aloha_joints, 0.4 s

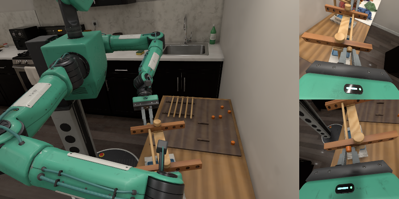R joints 95 92 -104 78 134 -97 71, 417 -614 1032, -6 71 -71, 100 8 0, 17. L joints 92 -9 -105 98 46 -27 -127, 395 -354 1035, 7 -83 -55, -100 -9 1, 17. Torso joints 682. Base. Camera 426 -956 1504, -2 86 -51, 100 -2 -8
[1.603, -0.153, -1.829, 1.718, 0.808, -0.469, -2.222, 0.15, 1.657, 1.608, -1.807, 1.369, 2.337, -1.687, 1.239, 0.15, 0.682, 0.000, 0.000, 0.000]

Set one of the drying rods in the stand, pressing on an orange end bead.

[1.605, -0.155, -1.827, 1.717, 0.807, -0.466, -2.220, 0.00, 1.662, 1.610, -1.807, 1.371, 2.335, -1.691, 1.243, 0.00, 0.679, 0.000, 0.000, 0.000]
